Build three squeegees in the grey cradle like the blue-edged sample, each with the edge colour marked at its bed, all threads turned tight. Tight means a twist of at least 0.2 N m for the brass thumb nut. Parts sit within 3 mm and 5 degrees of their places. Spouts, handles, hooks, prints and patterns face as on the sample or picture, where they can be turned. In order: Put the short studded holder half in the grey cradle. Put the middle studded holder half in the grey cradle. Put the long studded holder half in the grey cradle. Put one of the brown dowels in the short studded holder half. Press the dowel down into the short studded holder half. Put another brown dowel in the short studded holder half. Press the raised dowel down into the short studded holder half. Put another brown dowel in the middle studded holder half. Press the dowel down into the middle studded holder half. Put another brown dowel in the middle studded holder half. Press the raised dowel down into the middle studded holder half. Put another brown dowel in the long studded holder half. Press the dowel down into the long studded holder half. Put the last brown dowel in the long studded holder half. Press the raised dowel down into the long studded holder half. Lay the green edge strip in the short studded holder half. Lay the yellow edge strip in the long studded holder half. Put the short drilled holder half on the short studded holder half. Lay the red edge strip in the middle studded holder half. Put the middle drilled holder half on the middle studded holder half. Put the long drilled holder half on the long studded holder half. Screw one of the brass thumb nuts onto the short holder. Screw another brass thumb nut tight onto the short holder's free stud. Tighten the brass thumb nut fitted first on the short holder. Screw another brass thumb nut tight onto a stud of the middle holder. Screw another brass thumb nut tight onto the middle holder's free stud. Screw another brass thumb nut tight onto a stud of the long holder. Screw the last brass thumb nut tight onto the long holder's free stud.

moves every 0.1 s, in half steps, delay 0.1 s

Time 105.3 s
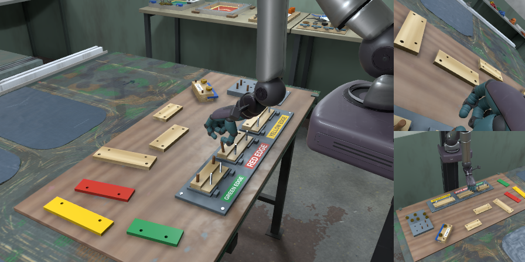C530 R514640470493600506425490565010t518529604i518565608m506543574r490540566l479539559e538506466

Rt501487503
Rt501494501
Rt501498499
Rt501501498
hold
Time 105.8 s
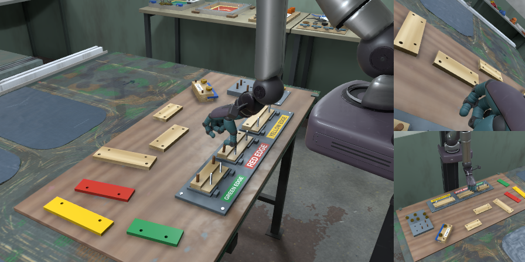C530 R514640470493600506425491565022t518518607i518567608m506543574r490540566l479539559e538505465

Rt502498500
Rt501499500
hold
Rt501499500
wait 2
Rt502499501
Rt503498501
hold
Rt503498500
hold
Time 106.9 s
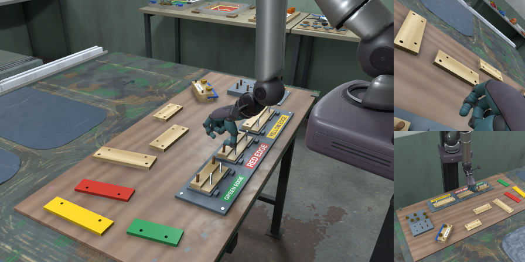C530 R514641470493600507425490565021t519519606i518567608m506543574r490540566l479539559e538506465

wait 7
R501496497t499498501i500497500
R502490495t499509501
R504490488t499510501
R507492480t499509500
R507500482t499498499i501497499
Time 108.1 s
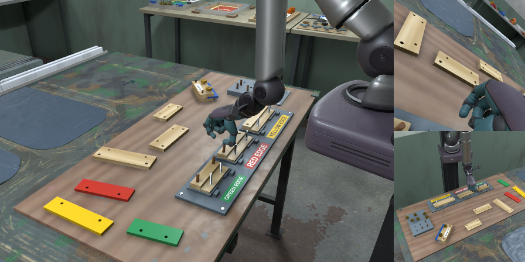C530 R514640470493600507425490565013t518525607i518564608m506543574r490540566l479539559e538505465

R504508490t500499500i500499500
R504512500t500502500
R506514508
R506514510t500500499i500499499
R506518510t500502500i500500499
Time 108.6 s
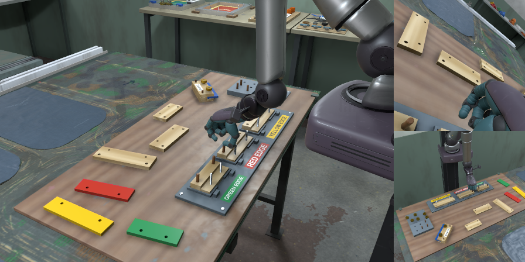C530 R515641468493599507425490565009t518529606i518563608m506543574r490540566l479539559e536506464

R503520507
R504522505i500501500
R502524504t500498504
R502528504
R500530506t500496507
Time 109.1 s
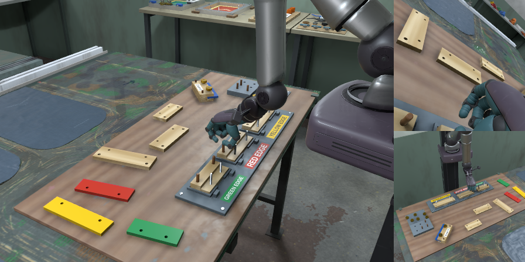C530 R516643468493599507425490565005t518534600i518564607m506543574r490540566l479539559e535509466

R500532506
R499534507t500493511
R498538510
R498542510t500491513
R496544510t500489515
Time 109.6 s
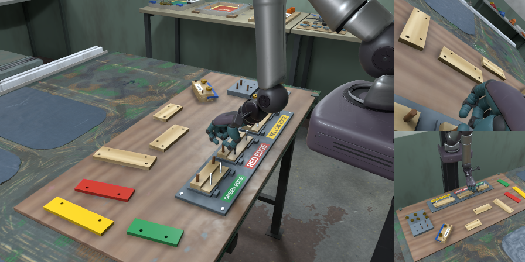C530 R516644468492599507425489565002t517537596i518564607m506543574r490540566l479539559e534511467

R498542510t500486517
Rt500491509
R498508505t501496505
R498502505
R498494505
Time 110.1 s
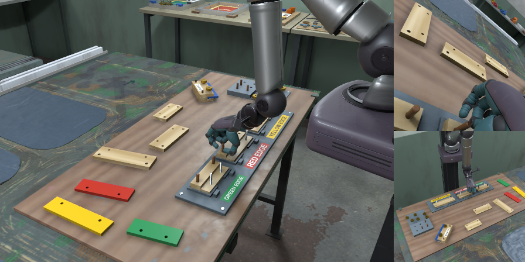C530 R516648468493600507425490565009t517530606i518564607m506543574r490540566l479539559e532514468

R500488504t502497504
R501482502
R503478501t501500502
R502474499
R502474499t500503499
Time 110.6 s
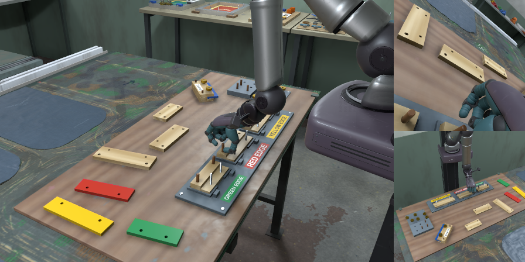C530 R515645469493600507425490565013t518526610i518564607m506543574r490540566l479539559e534511467

R504476498t500503497
R508480499t500503497
R516486498t500503497
R524490494t499502498
R522494495
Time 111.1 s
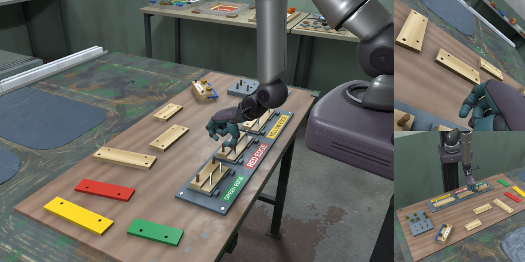C530 R516641469493599507425490565009t518530608i518564607m506543574r490540566l479539559e537507465

hold
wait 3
R502498499
R500498500
R488498503
R475500508
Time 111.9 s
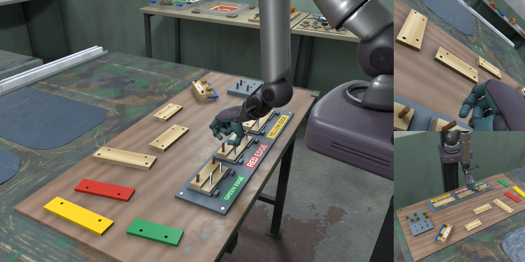C530 R519640468493599507425490565008t517531606i518564607m506543574r490540566l479539559e537506466

R475504508
R485510506
R499514503
R505516502
R505520502
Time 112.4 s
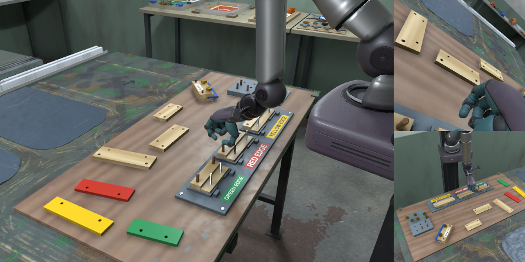C530 R515641469493599507425490565008t517531606i518564607m506543574r490540566l479539559e537507465

R503522503t500499501
R502524504t500498503
R502526504t500496504
R500530504t501496506
R500532504t501495508
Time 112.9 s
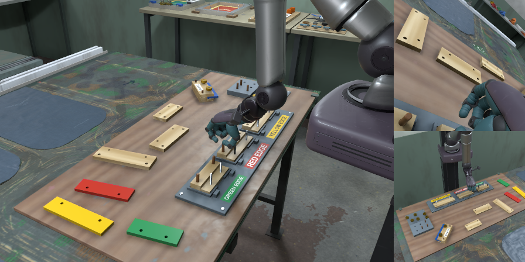C530 R516643469493599507425490565005t517534600i518564607m506543574r490540566l479539559e535509466

R498536505t501494510
R499538507t501493512
R497536508t501491514
hold
R495526509t501488516
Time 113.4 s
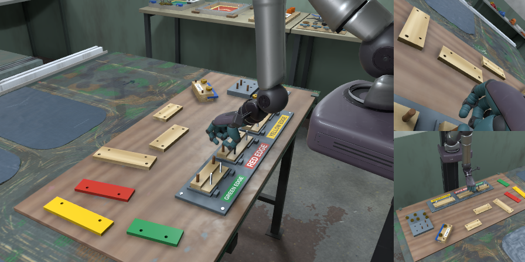C530 R516644468492599507425489565002t517536596i518564607m506543574r490540566l479539559e534511467

R495518509t501487516
R495510509
R497504508t502485516
R498500505t502485515
R500498504t502486513
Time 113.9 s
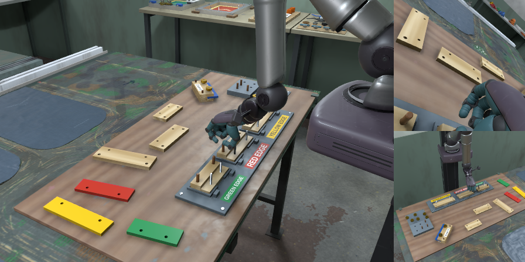C530 R516643469492599507425489565006t517533600i518564607m506543574r490540566l479539559e535509466

R501496502
R500492500
R506492498
R509492496t500492505
R521492493t500494503
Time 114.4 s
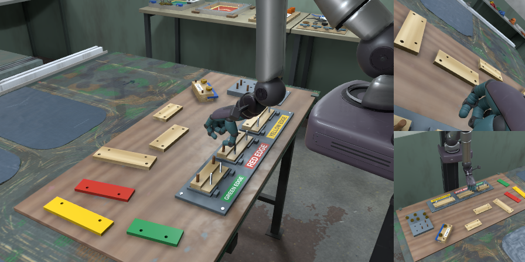C530 R515640470493600507425490565013t518526610i518564607m506543574r490540566l479539559e537505465

R527492493t499496501
R524494494t499506496
R516496496t499509494
Rt500508495
hold
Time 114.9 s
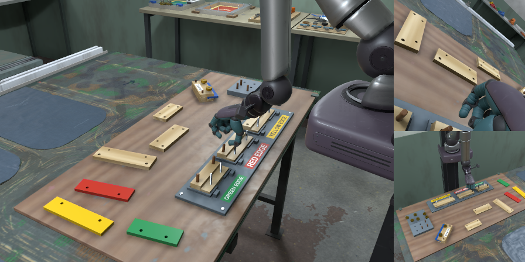C530 R518639468493599507425490565013t517526610i518564607m506543574r490540566l479539559e538505465

hold
Rt500501499
hold
R505494507
R509482520
R514474548
R521476582500502500500
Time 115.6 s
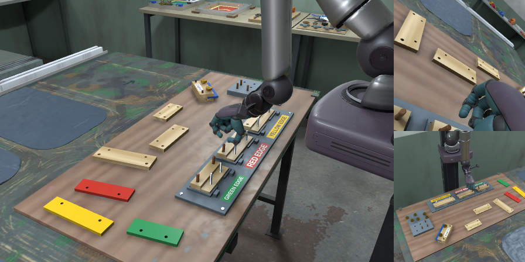C530 R519638469493599507425490565008t518530606i518564607m506543574r490540566l479539559e539504465

R527484610500504500500
R533490629500506500500
R534496638499508498500
R535496641499510498500
R536498643499510498500
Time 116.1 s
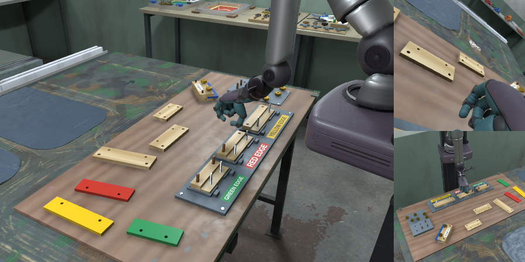C530 R523635490493600507427490567008t518530606i518564607m506543574r490540566l479539559e552499473

R536498643500510500500
R536498643500510500500
R535498641500512500500
R535498641500512500500
R535498639500512500500
